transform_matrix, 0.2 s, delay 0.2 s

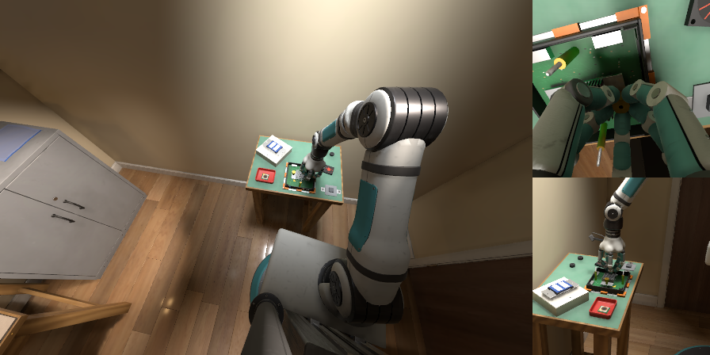R 537 147 52, 0 0 -100, -85 -52 0, 16, tips 0 -16 146, 15 -6 147, 10 12 147, -9 14 147, -16 -5 147. Camera 7 209 834, 48 16 -86, 31 -95 0
matrix: 0.521 -0.854 -0.001 0.537 -0.854 -0.521 0.004 0.147 -0.004 -0.001 -1.000 0.052; gripper: 0.016; thumb: 0.000 -0.016 0.146; index: 0.015 -0.006 0.147; middle: 0.010 0.012 0.147; ring: -0.009 0.014 0.147; little: -0.016 -0.005 0.147

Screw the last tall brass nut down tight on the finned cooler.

matrix: 0.514 -0.858 -0.001 0.537 -0.858 -0.514 0.003 0.147 -0.004 0.000 -1.000 0.054; gripper: 0.022; thumb: 0.000 -0.019 0.146; index: 0.017 -0.007 0.146; middle: 0.011 0.014 0.147; ring: -0.011 0.016 0.146; little: -0.017 -0.006 0.146
